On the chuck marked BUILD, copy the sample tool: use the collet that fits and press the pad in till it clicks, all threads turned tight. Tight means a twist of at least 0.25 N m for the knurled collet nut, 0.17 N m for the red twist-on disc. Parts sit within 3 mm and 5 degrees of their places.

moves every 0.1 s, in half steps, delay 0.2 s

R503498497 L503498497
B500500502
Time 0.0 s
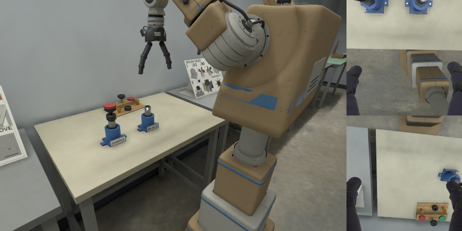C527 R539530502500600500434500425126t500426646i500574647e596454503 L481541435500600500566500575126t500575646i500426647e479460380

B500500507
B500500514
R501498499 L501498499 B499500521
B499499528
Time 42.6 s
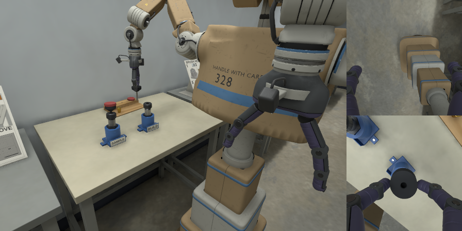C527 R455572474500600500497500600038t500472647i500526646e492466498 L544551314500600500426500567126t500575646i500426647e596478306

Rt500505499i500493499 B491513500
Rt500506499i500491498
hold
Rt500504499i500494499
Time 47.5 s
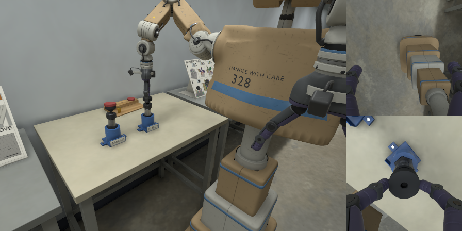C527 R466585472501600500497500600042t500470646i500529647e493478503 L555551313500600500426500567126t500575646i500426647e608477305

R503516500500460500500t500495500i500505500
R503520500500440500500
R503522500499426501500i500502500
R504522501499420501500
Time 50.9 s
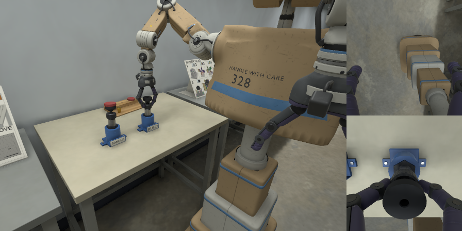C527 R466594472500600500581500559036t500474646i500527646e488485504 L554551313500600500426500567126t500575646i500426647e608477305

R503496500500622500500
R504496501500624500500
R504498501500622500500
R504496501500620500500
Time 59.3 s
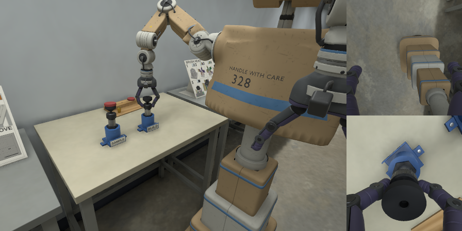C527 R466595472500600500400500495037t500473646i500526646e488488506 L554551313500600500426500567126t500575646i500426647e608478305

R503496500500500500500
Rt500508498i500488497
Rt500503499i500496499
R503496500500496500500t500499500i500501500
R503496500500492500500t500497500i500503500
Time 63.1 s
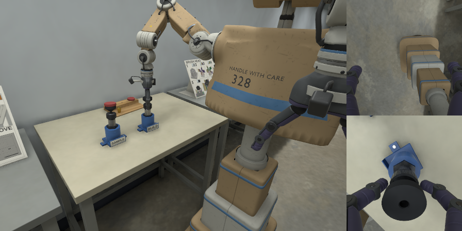C527 R466595472500600500479500598048t500468646i500532646e488485504 L554551313500600500426500567126t500575646i500426647e608478305

Rt500504500i500496500
Rt500499500i500496500
Rt500506499i500491498
Rt500514496i500480494
Rt500521493i500472489
hold
R503496500500518500500t500520493i500471489
R503496500501552499500
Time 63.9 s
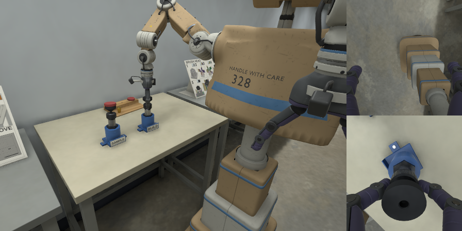C527 R466595472500600500479500598036t500473646i500526646e488485504 L554551313500600500426500567126t500575646i500426647e608478305

R503496500501584499500
R503496500500606500500
R503496500501616501500
R503496500501616501500
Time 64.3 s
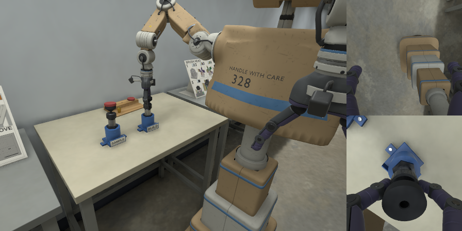C527 R466595472501600500511500599035t500474645i500526646e487485504 L554551313500600500426500567126t500575646i500426647e608478305

R503496500500618500500
R503496500500618500500
R503496500500620500500
R503496500501618501500
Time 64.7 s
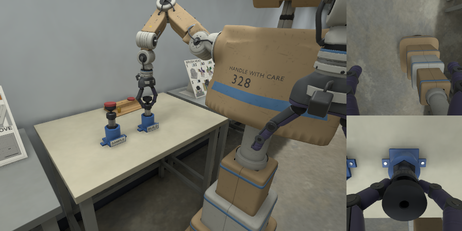C527 R466595472500600500580500560035t500474645i500526646e487486504 L554551313500600500426500567126t500575646i500426647e608478305

R503496500501620501500
R503496500500618500500
R503496500500618500500
R503496500500620500500
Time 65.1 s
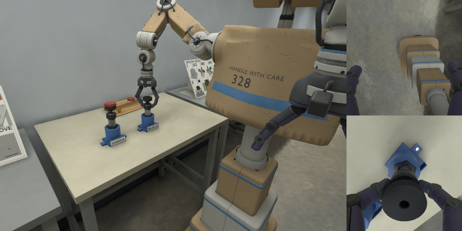C527 R466595472500600500598500479035t500474645i500526646e487486504 L554551313500600500426500567126t500575646i500426647e608478305

R503496500500620500500
R503496500500622500500
R503496500500620500500
R503496500500620500500
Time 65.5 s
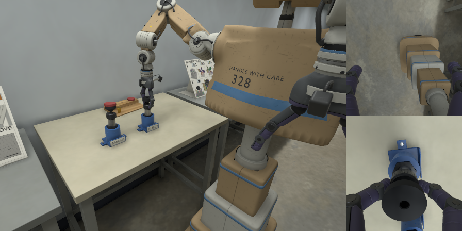C527 R466595472500600500559500419035t500474645i500526646e487486505 L554551313500600500426500567126t500575646i500426647e608478305

R503496500500606500500
R503496500501586501500
R503496500501570501500
R503496500500562500500
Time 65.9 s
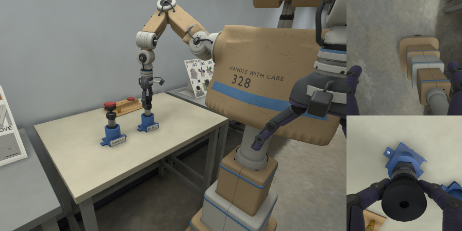C527 R466595472501600500470500405035t500474646i500526646e488487505 L554551313500600500426500567126t500575646i500426647e608478305

R503496500500562500500
R503496500500562500500
R504496501500550500500
R503496500500526500500
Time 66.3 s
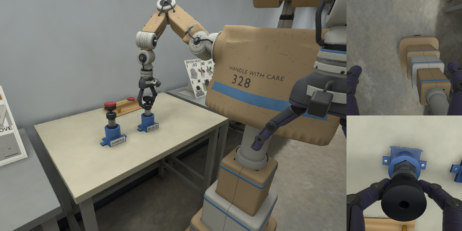C527 R465595472500600500431501427036t500474646i500526646e487487505 L554551313500600500426500567126t500575646i500426647e608478305

hold
hold
hold
R501496504501516501500
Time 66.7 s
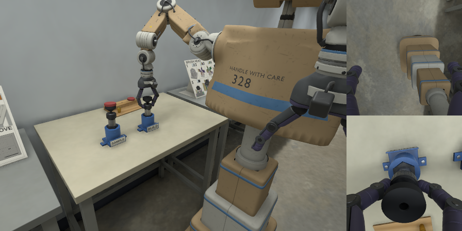C527 R466595472501600500417501444036t500473646i500526646e487487505 L555551312500600500426500567126t500575646i500426647e608478305

R501496504501532501500
R500498506501538501500
R500498506501538501500
R502496507500526500500
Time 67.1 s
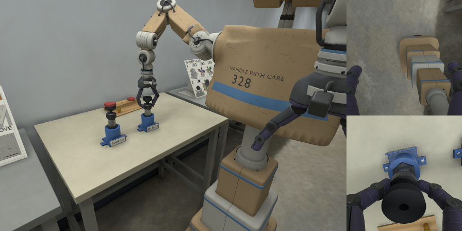C527 R466595471501600500414501449035t500474646i500526646e487487505 L555551312500600500426500567126t500575646i500426647e607478305

hold
hold
hold
R503498503501496501500t500510497i500485496
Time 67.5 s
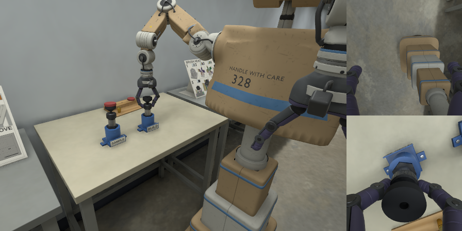C527 R466595472501600500405501468035t500474646i500526646e488487505 L554551313500600500426500567126t500575646i500426647e607477305

R503496503501492501500t500500499i500499500
R503494503500486500500t500498500i500502500
R503488503500482500500t500496500i500504500
R503470503500486500500t500490501i500510500
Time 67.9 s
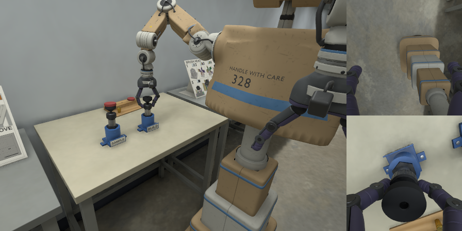C527 R466595472500600500407500464038t500472645i500527647e488487505 L555551313500600500426500567126t500575646i500426647e607478305

R503450500500490500500t500489501i500512500
R503434500500486500500t500492500i500508500
R501426504500476500500
R496434524500468500500e547470503
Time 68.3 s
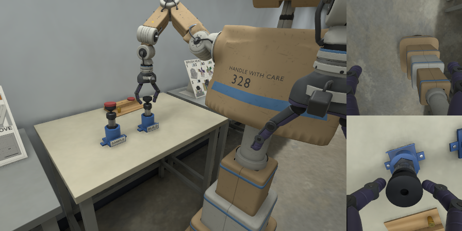C527 R466588472500600500411500455058t500462646i500537647e491483505 L554551313500600500426500567126t500575646i500426647e608478305

R490456548500464500500
R480484578499462499500
R474504600500460500500
R471522614500458500500
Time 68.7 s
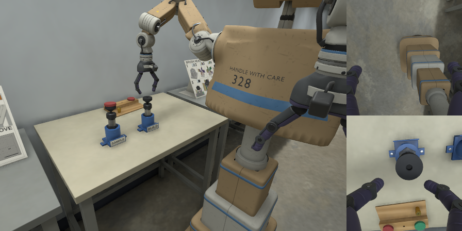C527 R464578477500600500421500438061t500461646i500538647e501477506 L555551312500600500426500567126t500575646i500426647e607478305

R471530617501456501500
R470536618503452500500
R471538617503454500500
R471542617501454501500
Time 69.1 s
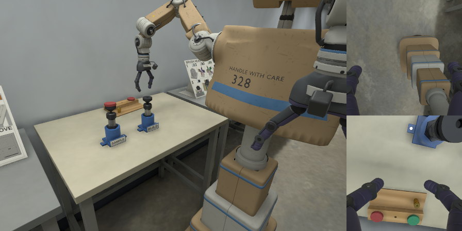C527 R457582502501600499446499416061t500461646i500538647e503479509 L554551313500600500426500567126t500575646i500426647e607478305

R470542618503454503500
R470542618503456503500
R472542615503460503500
R471546611501462501500
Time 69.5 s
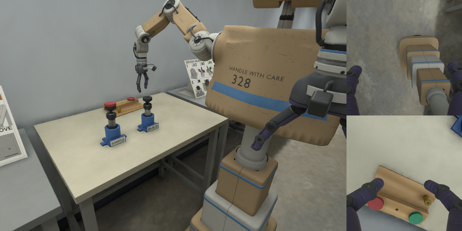C527 R450591525501600499476499403061t500461646i500538647e496486510 L554551313500600500426500567126t500575646i500426647e608478305

R474550600501466501500
R482552571504474501500
R491550541504484501500
R497532517503492503500
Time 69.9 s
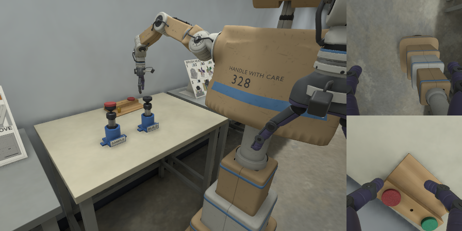C527 R444601547501600498501498400061t500461646i500538647e485502510 L554551313500600500426500567126t500575646i500426647e608478305

hold
R503500500
hold
hold
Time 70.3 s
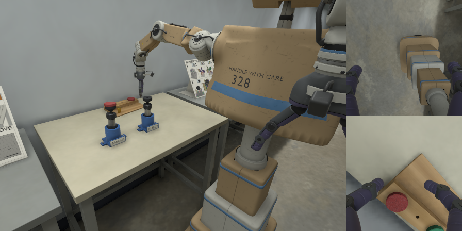C527 R443607550500600500507500400061t500461646i500538647e482510510 L555551313500600500426500567126t500575646i500426647e608478305

hold
hold
B502497500
B509486500
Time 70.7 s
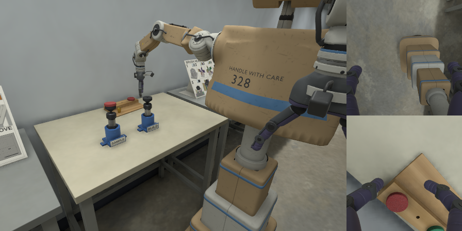C527 R443607550500600500506500400061t500461646i500538647e482511510 L554551313500600500426500567126t500575646i500426647e608478305

B518474500
B523467500
B523467500
B517475500
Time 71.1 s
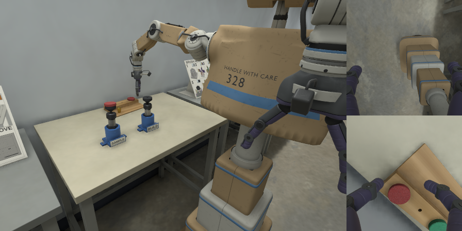C527 R436606551500600500506500400061t500461646i500538647e476511511 L547551314500600500426500567126t500575646i500426647e601478306

hold
hold
hold
hold
